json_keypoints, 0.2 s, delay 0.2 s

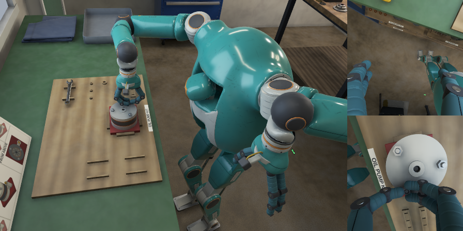R 362 -168 87, 1 0 -100, 92 -39 1, 0, tips 0 -11 129, 12 7 131, -12 7 130. L 233 399 265, 1 0 -100, 0 -100 0, 126, tips 0 75 145, 12 -74 147, -12 -74 147. Base. Camera 602 619 822, -36 -62 -69, -90 43 7
{"right": {"points": [361.1, -168.3, 206.8, 352.5, -164.0, 86.7, 371.2, -171.9, 86.8], "thumb": [0.0, -10.5, 129.0], "index": [11.5, 6.7, 130.9], "middle": [-11.5, 7.0, 130.3]}, "left": {"points": [231.8, 398.7, 384.9, 233.0, 326.0, 264.7, 233.1, 472.1, 265.2], "thumb": [0.0, 75.1, 145.4], "index": [11.5, -74.0, 146.6], "middle": [-11.5, -74.0, 146.5]}, "base": [0.0, 0.0, 0.000]}

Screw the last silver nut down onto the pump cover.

{"right": {"points": [362.5, -166.4, 207.1, 359.8, -156.8, 87.1, 366.3, -175.7, 87.1], "thumb": [0.0, -5.1, 125.9], "index": [11.5, 2.2, 128.6], "middle": [-11.5, 1.4, 127.2]}, "left": {"points": [231.8, 398.5, 384.9, 233.0, 325.8, 264.6, 233.1, 471.9, 265.1]}, "base": [0.0, -0.1, 0.000]}
